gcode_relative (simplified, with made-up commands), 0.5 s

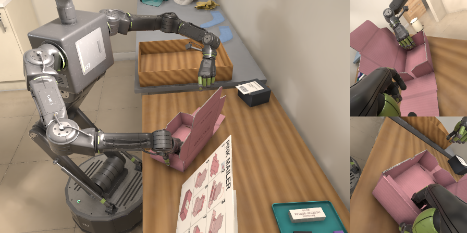R 508 -167 810, 0 0 -100, -10 99 0, 15, tips 15 31 125, 21 62 126, 4 61 126, -12 57 121, -28 57 109. L 506 216 899, 2 -14 -99, -18 97 -14, 29, tips 16 -17 107, 16 -77 108, 7 -44 74, -10 -40 66, -22 -39 60. Base. Camera 855 -857 1639, -33 71 -62, 92 39 -3

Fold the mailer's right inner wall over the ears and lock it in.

T1 G91 G1 X-3.7 Y-0.9 Z0.7 A-0.1 B0.2 C-10.7 S33.9
T1 M100 (thumb) 0.0 -13.6 0.8
T1 M100 (index) 0.1 14.3 -0.1
T1 M100 (middle) 0.0 12.2 0.0
T1 M100 (ring) 0.0 14.0 0.0
T1 M100 (little) -0.3 12.9 0.5
